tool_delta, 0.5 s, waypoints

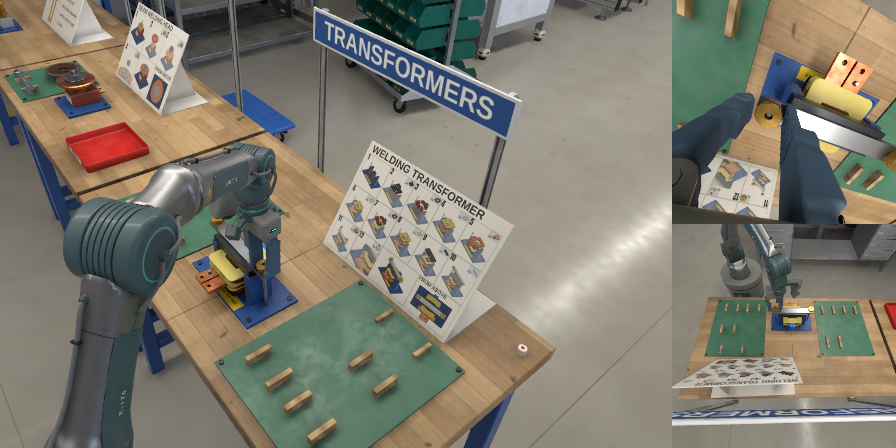R -136 798 840, 1 100 0, -70 1 71, 38. Base. Camera 929, 3 63 77, 100 -4 0

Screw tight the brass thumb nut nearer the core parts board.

R517488500499500364500 B500500500
